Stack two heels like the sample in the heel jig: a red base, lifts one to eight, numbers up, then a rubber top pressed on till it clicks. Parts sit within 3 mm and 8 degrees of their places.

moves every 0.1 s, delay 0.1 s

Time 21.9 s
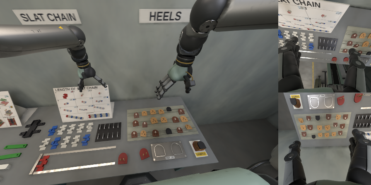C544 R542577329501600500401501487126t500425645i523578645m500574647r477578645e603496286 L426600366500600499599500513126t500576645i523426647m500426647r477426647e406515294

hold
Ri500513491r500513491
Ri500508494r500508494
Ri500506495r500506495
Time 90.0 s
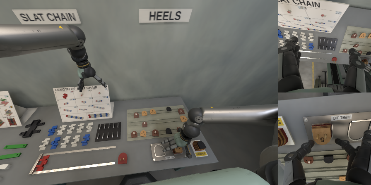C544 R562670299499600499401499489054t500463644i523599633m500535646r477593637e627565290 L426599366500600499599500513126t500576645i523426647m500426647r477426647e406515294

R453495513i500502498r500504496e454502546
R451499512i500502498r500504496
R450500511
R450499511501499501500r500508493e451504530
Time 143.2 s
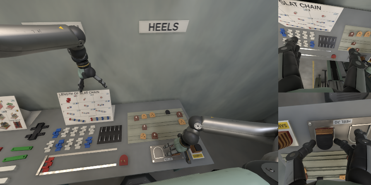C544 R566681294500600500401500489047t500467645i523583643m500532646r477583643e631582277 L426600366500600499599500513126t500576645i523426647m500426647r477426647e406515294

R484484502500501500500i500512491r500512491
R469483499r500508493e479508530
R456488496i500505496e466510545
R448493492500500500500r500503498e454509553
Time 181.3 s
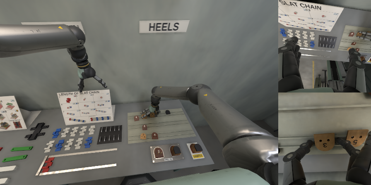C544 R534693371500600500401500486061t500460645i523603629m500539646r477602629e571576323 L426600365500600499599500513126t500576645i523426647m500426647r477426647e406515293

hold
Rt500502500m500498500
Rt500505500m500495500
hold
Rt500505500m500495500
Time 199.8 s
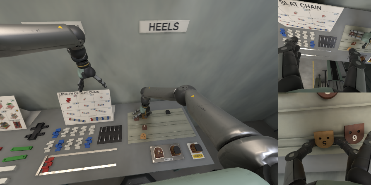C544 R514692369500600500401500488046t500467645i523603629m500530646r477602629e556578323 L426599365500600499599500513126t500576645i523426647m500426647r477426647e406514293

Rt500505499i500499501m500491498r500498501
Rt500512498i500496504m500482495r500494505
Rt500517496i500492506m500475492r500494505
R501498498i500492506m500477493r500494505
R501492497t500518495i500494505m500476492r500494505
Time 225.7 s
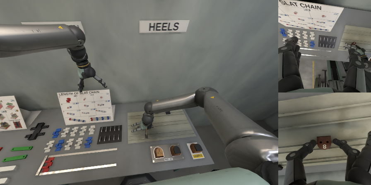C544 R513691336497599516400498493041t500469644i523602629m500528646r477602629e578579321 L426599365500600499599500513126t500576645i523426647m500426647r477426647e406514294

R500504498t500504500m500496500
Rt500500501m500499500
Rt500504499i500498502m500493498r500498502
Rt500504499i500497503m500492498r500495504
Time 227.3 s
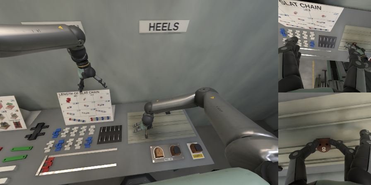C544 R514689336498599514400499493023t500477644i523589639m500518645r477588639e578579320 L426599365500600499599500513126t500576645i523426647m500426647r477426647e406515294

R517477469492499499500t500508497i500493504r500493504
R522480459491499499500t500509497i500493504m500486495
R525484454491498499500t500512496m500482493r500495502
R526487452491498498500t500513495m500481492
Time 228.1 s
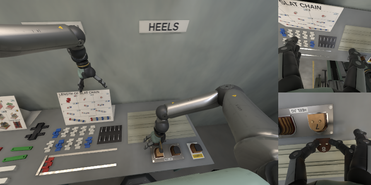C544 R532676301500600491401499490023t500477644i523579644m500518645r477580644e596572316 L426599365500600499599500513126t500576645i523426647m500426647r477426647e406515294

R511499479495499499500t500517493m500475488
R505500490497500499500t500516493i500499500m500477489r500499500
Rt500510496i500497501m500485494r500496502
Rt500508497m500488495
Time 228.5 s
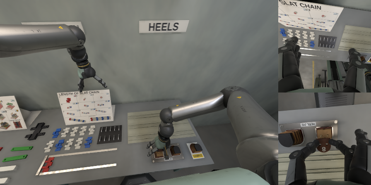C544 R536675293501599485401500489023t500477644i523581644m500518645r477580644e600572314 L426599365500600499599500513126t500576645i523426647m500426647r477426647e406515294

Ri500497501
R500500498
R500501494499500499500
R499502490498500498500
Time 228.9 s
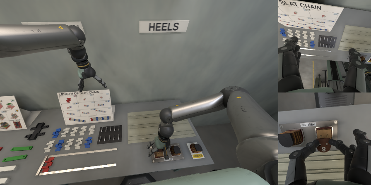C544 R536675293501599485401500489023t500477644i523578645m500518645r477577645e600572314 L426599365500600499599500513126t500576645i523426647m500426647r477426647e406515294

R498503489498500498500
R498504490498499498500
R499503493
R500503497
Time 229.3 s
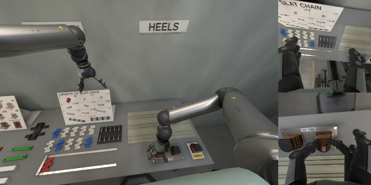C544 R535677289504598482401502488023t500477644i523577645m500518645r477577645e597574315 L426599365500600499599500513126t500576645i523426647m500426647r477426647e406515294

R501503499
R501503499
R500503499
R500504499
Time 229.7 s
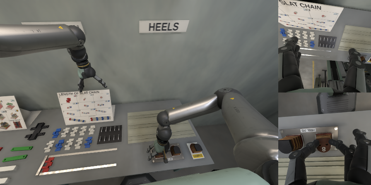C544 R535679289505598482401502488023t500477644i523577645m500518645r477577645e596575315 L426599365500600499599500513126t500576645i523426647m500426647r477426647e406515294

R500505499
R500504499
R500502499
hold
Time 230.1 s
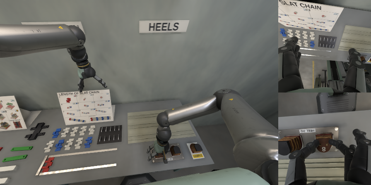C544 R535681289505598482401502488023t500477644i523577645m500518645r477577645e596577315 L426599365500600499599500513126t500576645i523426647m500426647r477426647e406515294

hold
Rt500507498i500503499m500491497r500503499
Rt500499500i500512494m500500499r500512494
Rt500492501i500517490m500511502r500514492
Rt500489501i500518489m500515502r500516490
Rt500488501i500516489m500514502r500513491
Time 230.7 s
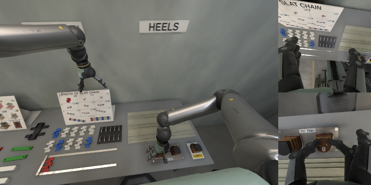C544 R535681289504598482401502488026t500476644i523587640m500519645r477586641e596577315 L426599365500600499599500513126t500576645i523426647m500426647r477426647e406515294

Rt500489500r500511491
Rt500495500m500503500r500508494
Rt500499500
hold
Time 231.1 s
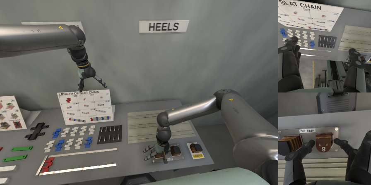C544 R535681289505598482401502488051t500464645i523601631m500533647r477600631e596577315 L426599365500600499599500513126t500576645i523426647m500426647r477426647e406515294

hold
Rt500501500
hold
R500496502
R501491507501501500500
R505489518502501501500
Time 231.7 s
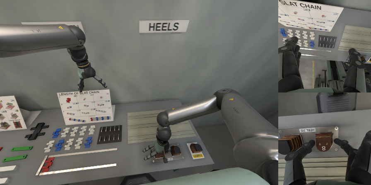C544 R535680290504598482401502488050t500465645i523601631m500533647r477603629e596577315 L426599365500600499599500513126t500576645i523426647m500426647r477426647e406515294

R511491532503500501500
R516494542503500500500e515484496
R520498546503500500500e513484496
R521501547503500501500
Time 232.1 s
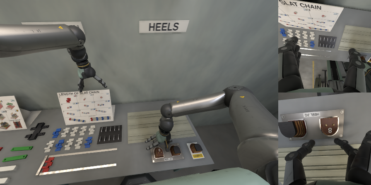C544 R541677305504599486401502489050t500465645i523601631m500533647r477603629e601571313 L426599365500600499599500513126t500576645i523426647m500426647r477426647e406515294

R521502547503500501500
R521503548503500500500
R521503547503500500500
R521502546503500501500
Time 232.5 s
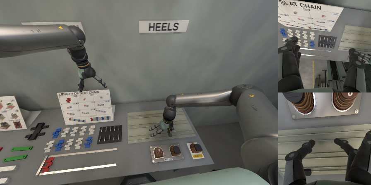C544 R550678325503599489401501489050t500465645i523601631m500533647r477603629e606567311 L426600365500600499599500513126t500576645i523426647m500426647r477426647e406515294

R521502547504500501500
R521502547504500500500e493497505
R521502546503500500500e490497507
R521502547503501501500e488500508
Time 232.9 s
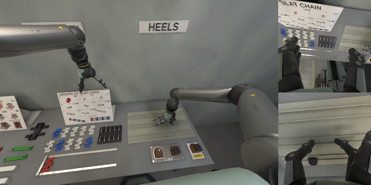C544 R560680346502600493401501489050t500465645i523601631m500533647r477603629e606566311 L426600365500600499599500513126t500576645i523426647m500426647r477426647e406515294

R520503546504501501500e485504510
R520503545504500500500e481505511
R520504542503500500500e477507512
R516504534503500500500
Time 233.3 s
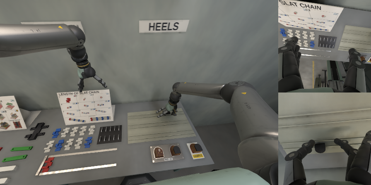C544 R569681367500600497400500490050t500465645i523601631m500533647r477603629e600566314 L426599365500600499599500513126t500576645i523426647m500426647r477426647e406514293

R509505521503500500500
R505504510
hold
hold
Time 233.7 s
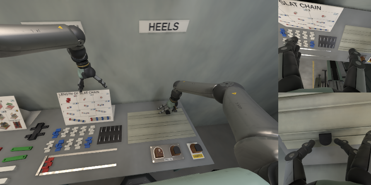C544 R573683375500600500400500490050t500465645i523601631m500533647r477603629e595569317 L426599365500600499599500513126t500576645i523426647m500426647r477426647e406514293

hold
R499499499
hold
hold
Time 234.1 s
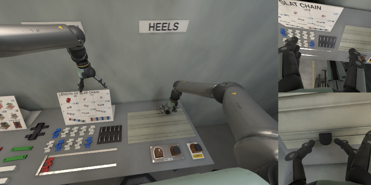C544 R573683376500600500400500490050t500465645i523601631m500533647r477603629e594569317 L426599365500600499599500513126t500576645i523426647m500426647r477426647e406514293

R500499498
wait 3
R499504498
R498509497
R498514498
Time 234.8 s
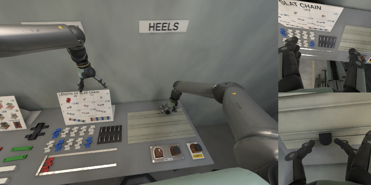C544 R573684375500600500400500490050t500465645i523601631m500533647r477603629e594569317 L426599365500600499599500513126t500576645i523426647m500426647r477426647e406514293

R498516499
R498514498
R499508499
R500503499
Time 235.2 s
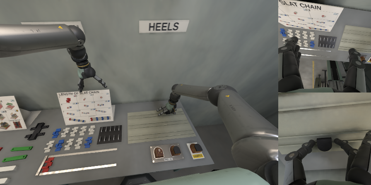C544 R572691375500600500401500490050t500465645i523601631m500533647r477603629e591574317 L426599365500600499599500513126t500576645i523426647m500426647r477426647e406514293

hold
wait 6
Rt500503500m500496500
Rt500505500m500495500
Rm500495500
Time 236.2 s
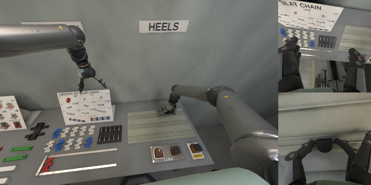C544 R572692375500600500400500490049t500465645i523601631m500532647r477603629e591575317 L426599365500600499599500513126t500576645i523426647m500426647r477426647e406514293

Rt500505500m500495500
R499499499t500505500m500495500
Rt500505500m500495500
Rt500503499m500494498r500499501
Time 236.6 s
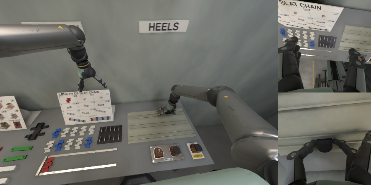C544 R572692375500600500400500490039t500470645i523601631m500527647r477603629e590575317 L426599365500600499599500513126t500576645i523426647m500426647r477426647e406514293

Rt500509497i500499501m500485495r500496503
Rt500514495i500495504m500476491r500494505
Rt500516495i500492506m500476491r500494505
R500495498t500516495i500493506m500476491r500494505
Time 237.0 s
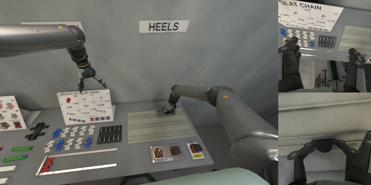C544 R572692375500600500400500490036t500472644i523600632m500525646r477599632e590575317 L426599365500600499599500513126t500576645i523426647m500426647r477426647e406514293

R499488496i500493505m500476492r500494505
R495483488i500493504r500493505
R490481475i500493504r500493505
R485482464i500493504
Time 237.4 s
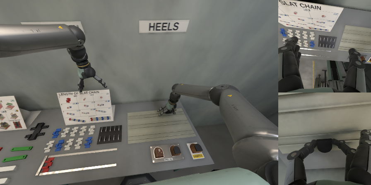C544 R571688373500600500400500490035t500472644i523590639m500525646r477593637e594572316 L426599365500600499599500513126t500576645i523426647m500426647r477426647e406514293

R482487456i500493504r500496503e522490490
R480492453i500493504r500498501e518493490
R479494452e514498491
R479494452i500497501r500501499e512498492
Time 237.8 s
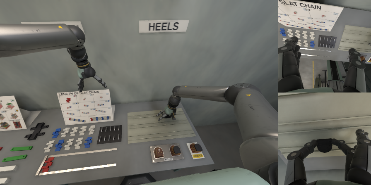C544 R563683356500600501401500490035t500472644i523582643m500524646r477588641e605567312 L426599365500600499599500513126t500576645i523426647m500426647r477426647e406514294

R479494451
R480494452
R480494451i500499501
R479494450
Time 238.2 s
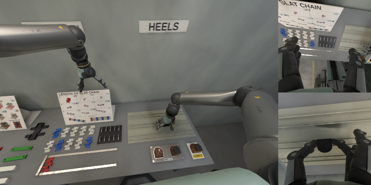C544 R555680336500600501401500490035t500472644i523579644m500524646r477584643e610567308 L426599365500600499599500513126t500576645i523426647m500426647r477426647e406515294

R479494451e495503503
R479495452
R480495452
R480495451499499500500
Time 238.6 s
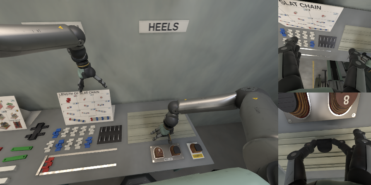C544 R546678315500600501401500490035t500472644i523578645m500524646r477584643e609569309 L426599365500600499599500513126t500576645i523426647m500426647r477426647e406515294

R480496453
R483498461e479509511
R489500473
R494500485i500501499
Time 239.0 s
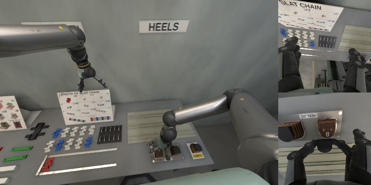C544 R537677296500600500401500489035t500472644i523578646m500524646r477584643e602574312 L426599365500600499599500513126t500576645i523426647m500426647r477426647e406515294

R498500493
R500500498
Ri500499500
hold
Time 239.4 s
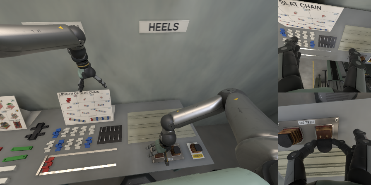C544 R536677293500600500401500489035t500472644i523579645m500524646r477584643e599575313 L426600365500600499599500513126t500576645i523426647m500426647r477426647e406515294

hold
hold
R500500499
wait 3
R501501495501500500500
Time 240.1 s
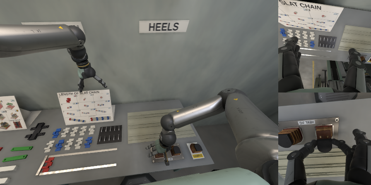C544 R536677293500600500401500489035t500472644i523577645m500524646r477584643e599575313 L426600365500600499599500513126t500576645i523426647m500426647r477426647e406515294

R501502491502500501500
R501502488503500501500
R501502489
R500502493
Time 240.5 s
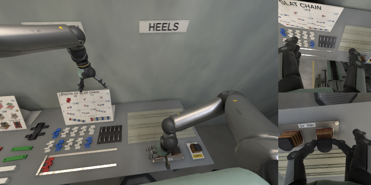C544 R536678289499600503401500489035t500472644i523577645m500525646r477584643e600577313 L426599365500600499599500513126t500576645i523426647m500426647r477426647e406515294

R500503497
R500503499
R500503499
R500502499
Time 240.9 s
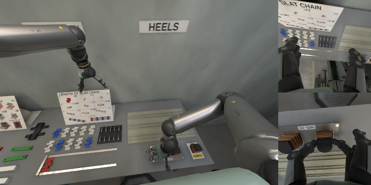C544 R536680288499600503401500489035t500472644i523577645m500525646r477584643e599578312 L426600365500600499599500513126t500576645i523426647m500426647r477426647e406515294

R500502499
hold
hold
hold
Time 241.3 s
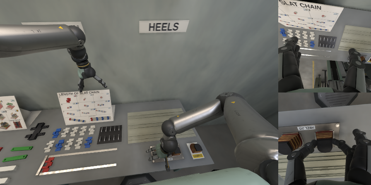C544 R536681288499600503401500489035t500472644i523577645m500525646r477584643e599579312 L426600365500600499599500513126t500576645i523426647m500426647r477426647e406515294

R500500499t500508498m500487496r500502499
Rt500501500m500499500r500501500
Rt500499500m500501500
hold
Rt500499500m500501500r500499500
Rt500499500i500502499r500501500
Rt500496500i500505498m500504500r500502499
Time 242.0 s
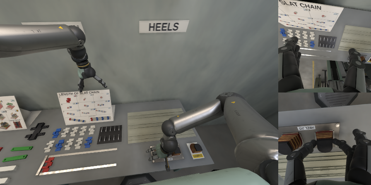C544 R536681288499600503401500489040t500470644i523577645m500528647r477584643e600579312 L426600365500600499599500513126t500576645i523426647m500426647r477426647e406515294

Rt500496500m500504500r500501500
Rt500497500i500504498r500503498
Rt500499500i500512493m500501500r500509494
R500497501i500514492r500511492
